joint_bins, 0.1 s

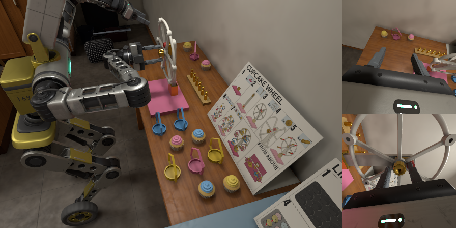R joints 98 17 -96 123 6 -107 -7, 486 -11 254, 100 -2 1, -1 25 97, 46. L joints 146 60 -117 122 -105 73 64, 484 255 301, 81 8 -58, 5 -100 -7, 70. Torso joints 235. Base. Camera 274 -897 768, 21 69 -70, 96 -29 0

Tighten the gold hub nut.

138 126 120 128 137 130 100 106 128 128 128 128 128 128 128 162 128 128 128 128
